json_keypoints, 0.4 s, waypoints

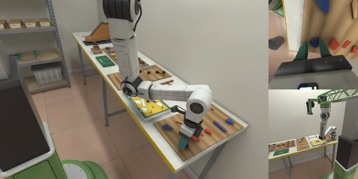R 466 -310 888, 0 0 -100, 96 27 0, 40. Base. Camera 20 -512 1450, 50 66 -57, 82 -57 5
{"arm": {"points": [466.4, -310.5, 1008.1, 437.6, -318.3, 888.1, 495.4, -302.2, 888.2]}, "base": [0.0, 0.0, 0.000]}

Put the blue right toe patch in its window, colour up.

{"arm": {"points": [466.8, -310.4, 998.1, 438.0, -318.2, 878.1, 495.8, -302.1, 878.2]}}
